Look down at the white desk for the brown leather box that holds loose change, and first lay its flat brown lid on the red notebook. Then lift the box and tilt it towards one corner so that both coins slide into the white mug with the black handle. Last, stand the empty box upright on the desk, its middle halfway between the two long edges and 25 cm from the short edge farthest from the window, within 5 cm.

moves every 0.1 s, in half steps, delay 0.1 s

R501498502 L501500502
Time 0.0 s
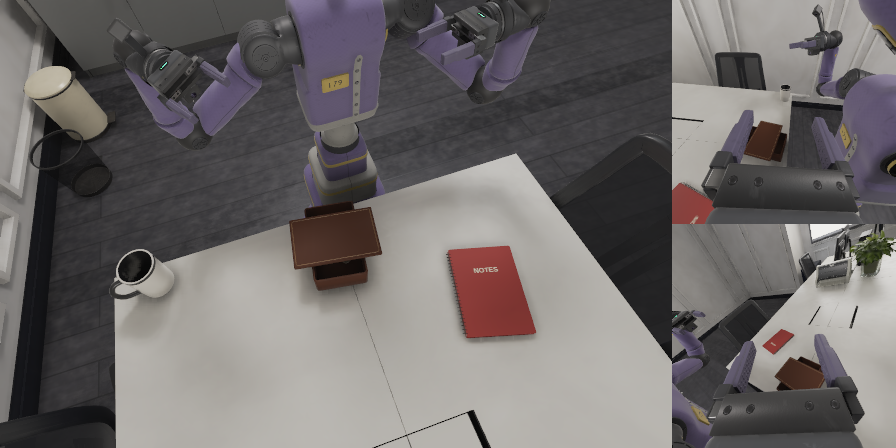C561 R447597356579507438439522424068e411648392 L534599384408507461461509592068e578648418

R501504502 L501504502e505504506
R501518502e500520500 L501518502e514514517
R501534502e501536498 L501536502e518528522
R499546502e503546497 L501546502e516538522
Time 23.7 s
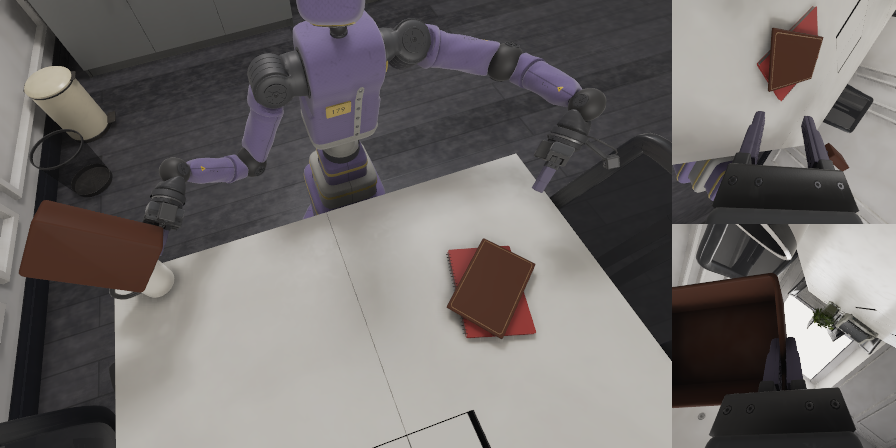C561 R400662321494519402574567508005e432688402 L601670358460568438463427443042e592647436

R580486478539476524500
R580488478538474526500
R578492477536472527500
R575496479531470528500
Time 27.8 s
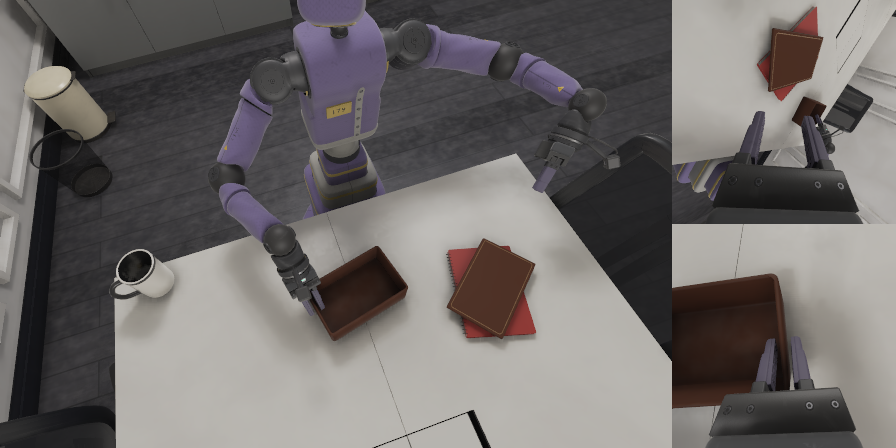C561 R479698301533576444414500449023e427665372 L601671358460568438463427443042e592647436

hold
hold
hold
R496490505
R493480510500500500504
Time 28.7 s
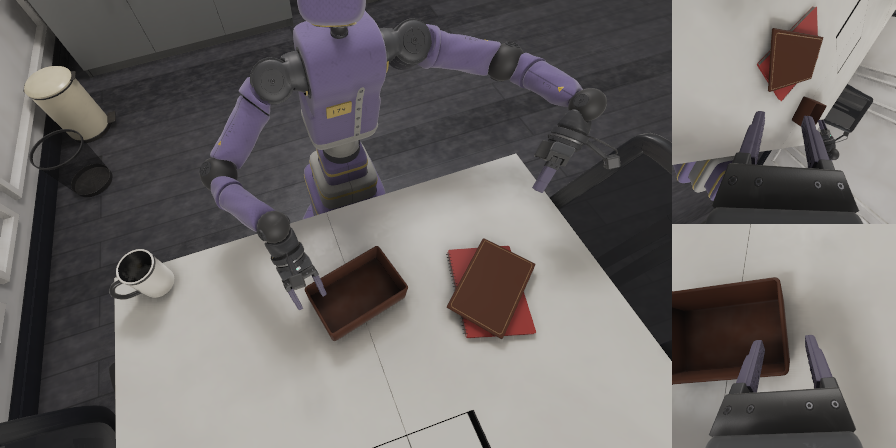C561 R477688305533576444414499449047e423662372 L601671358460568438463427443042e593647436

R479418535
R480422534
R482440526
R489462517
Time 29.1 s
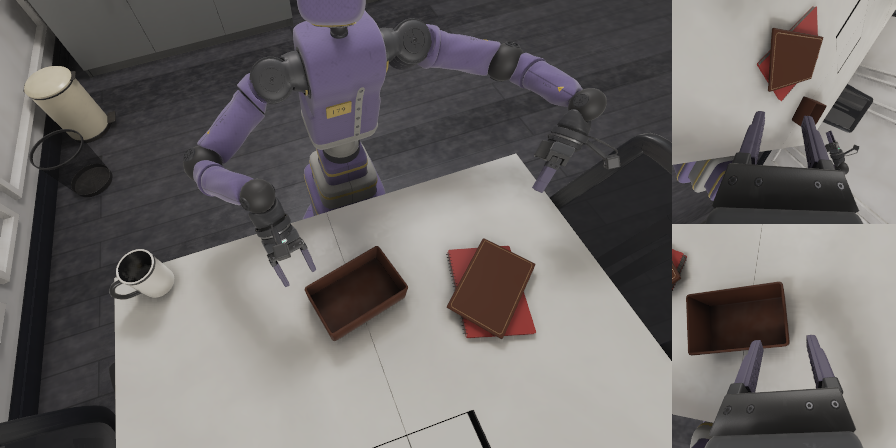C561 R472671312533575443414500449050e417655374 L601670358460568438463427443042e592647436

R493480508
hold
hold
R499500502
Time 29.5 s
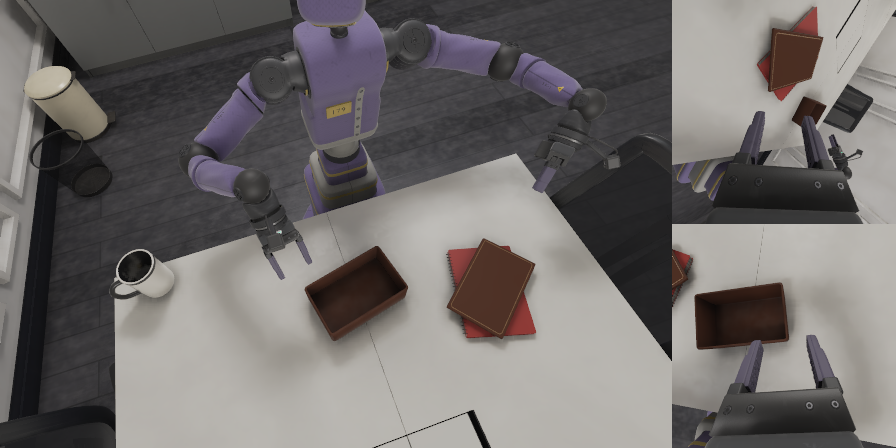C561 R471668313534576444414500449050e415652374 L601671358460568438463427443042e592647436

hold
hold
hold
hold
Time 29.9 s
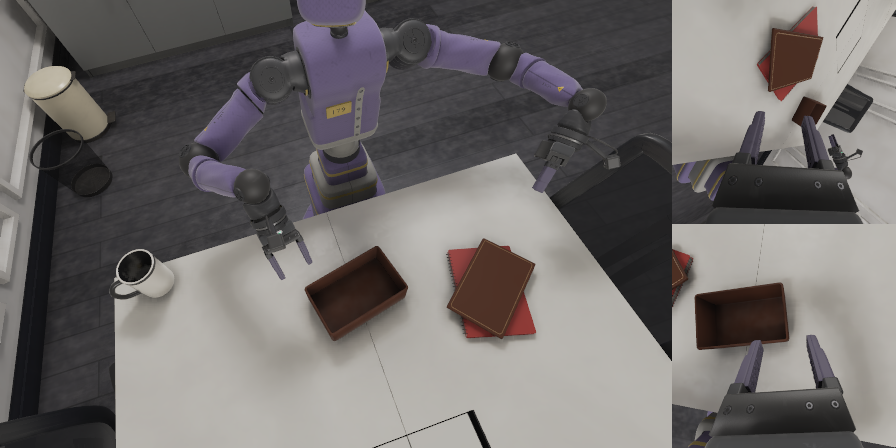C561 R472668313534576444414500449050e415652374 L601671358460568438463427443042e592647436

hold
hold
hold
hold
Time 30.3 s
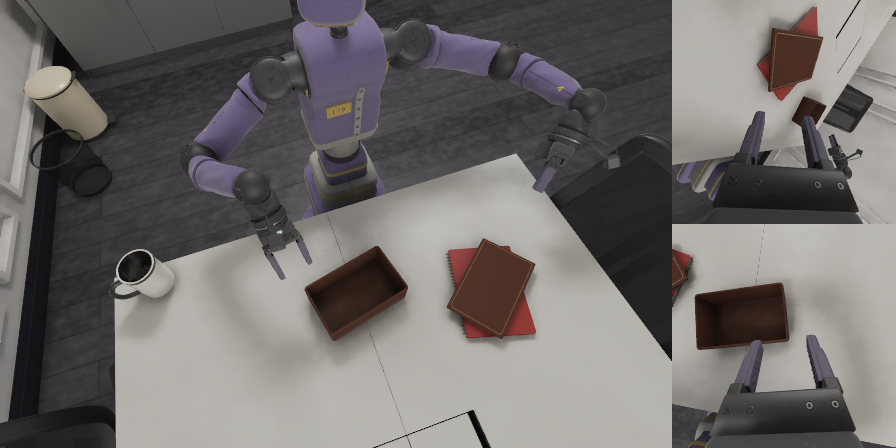C561 R472668313534576444414500449050e415652374 L601671358460568438463427443042e592647436

done
